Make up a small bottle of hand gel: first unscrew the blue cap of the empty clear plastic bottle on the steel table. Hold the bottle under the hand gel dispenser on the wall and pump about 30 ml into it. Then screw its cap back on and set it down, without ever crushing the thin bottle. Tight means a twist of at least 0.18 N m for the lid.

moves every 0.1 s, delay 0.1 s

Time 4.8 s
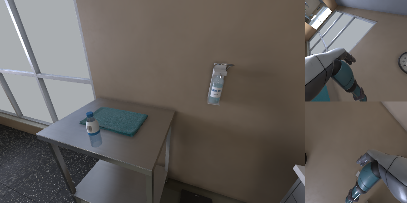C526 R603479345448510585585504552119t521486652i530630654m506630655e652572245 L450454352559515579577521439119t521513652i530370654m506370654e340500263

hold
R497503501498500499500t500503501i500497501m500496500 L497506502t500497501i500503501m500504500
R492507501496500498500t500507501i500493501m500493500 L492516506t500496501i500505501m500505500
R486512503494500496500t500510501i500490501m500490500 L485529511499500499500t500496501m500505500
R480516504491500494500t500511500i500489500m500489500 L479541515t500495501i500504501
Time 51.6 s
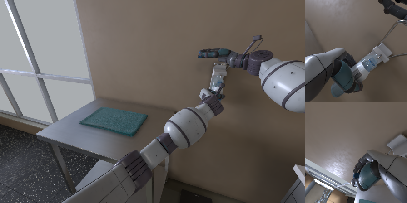C527 R566520436402500519519500598020t522537652i530576654m506580654e620555290 L598580442582522552554496416053t522480653i530408654m506407655e481608329

R492484476498499481500t501517495i499491497m501490496 L488516481500502500500
R488485470498496476500t501520494i499489497m501489496 L482514474500504500500e471525492
R486491468502492475500t501523492i499488495m501488495 L476510473501506499500e462524494
R484500469506487477500t501524492i500487495 L473506473501507499500e458521495
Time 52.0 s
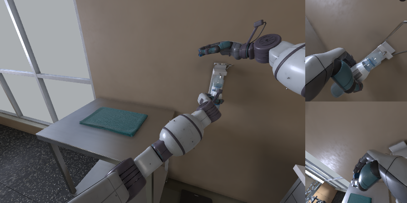C526 R562515427405525517517498599020t522537652i529576654m506580654e627540284 L593586435584523550552496415053t522480653i530408654m506407655e474616326

R484507472508484480500 L473506474500507499500t501482498e457518495
R485509472508482481500m501488495 L474505474500508499500e457515494
R485510471509482481500 L473505473501508500500e456512494
R482507470509482482500 L472504472501508500500e455510494
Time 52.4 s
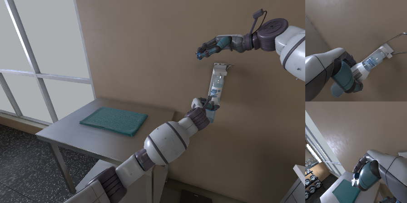C527 R555519411417556501490484598019t522537652i530574653m506580654e629534281 L581589421589521541542496409053t522480653i530408654m506407655e451626322

R482507470509481482500 L472503472500508499500e455508494
R482509470509481481500 L473504473500508499500e455506493
R482510471509481482500 L473505474501508499500t500481497e455504492
R482510471509481482500 L473504473501509499500
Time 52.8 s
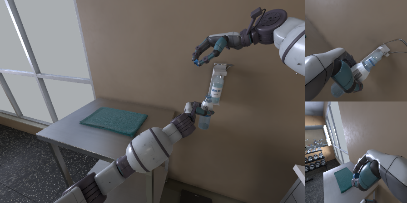C526 R548524398437577491459477588019t522537652i530574653m506580654e629531281 L569590408593520531532497405053t522480653i530408654m506407655e433629319

R483510472509480484500 L473505473500509500500
R484510474509479486500e494495505 L473503473500508500500
R485513478508477488500e491499508 L473504473501508499500
R487513480508475491500e489503511 L473504473501508499500
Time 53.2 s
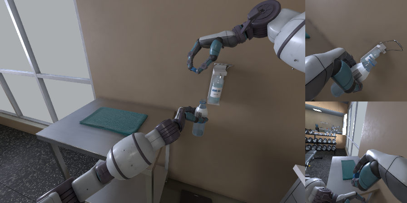C526 R543529387457590488434478572019t522537652i530574653m506580654e628530282 L559592397596519522523498403053t521480653i530408654m506407655e419629316

R488515484507474493500 L472505474500508499500
R489513486507474494500 L472503474500508499500e454486489
R489514487506474495500 L472505473501508500500e454484488
R491514487505474496500 L473504473501508500500e455483487
